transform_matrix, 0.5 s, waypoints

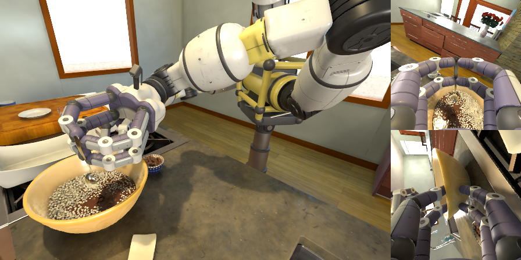R 784 525 101, 14 92 -38, -8 -37 -93, 26, tips 29 -30 234, 29 21 234, -29 20 234, -29 -25 234. L 775 746 257, 51 82 -26, 85 -44 27, 5, tips 29 16 210, 29 -14 211, -29 -12 211, -29 12 210. Camera 591 1095 466, -11 -90 -43, -99 11 3
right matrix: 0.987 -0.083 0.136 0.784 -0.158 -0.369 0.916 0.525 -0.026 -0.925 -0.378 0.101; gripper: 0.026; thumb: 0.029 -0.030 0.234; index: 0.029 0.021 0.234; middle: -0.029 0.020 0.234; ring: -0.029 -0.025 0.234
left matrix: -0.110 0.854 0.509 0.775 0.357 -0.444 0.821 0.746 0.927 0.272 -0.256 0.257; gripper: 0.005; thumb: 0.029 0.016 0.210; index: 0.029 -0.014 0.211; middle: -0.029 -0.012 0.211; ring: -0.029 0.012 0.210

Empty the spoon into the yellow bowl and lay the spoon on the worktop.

right matrix: 0.987 -0.081 0.138 0.784 -0.158 -0.354 0.922 0.525 -0.025 -0.932 -0.363 0.101; gripper: 0.011; thumb: 0.029 -0.026 0.233; index: 0.029 0.016 0.232; middle: -0.029 0.016 0.233; ring: -0.029 -0.018 0.231
left matrix: -0.130 0.833 0.537 0.772 0.298 -0.484 0.823 0.740 0.946 0.267 -0.185 0.259; gripper: 0.000; thumb: 0.029 0.005 0.203; index: 0.029 0.005 0.200; middle: -0.029 0.004 0.200; ring: -0.029 -0.002 0.202
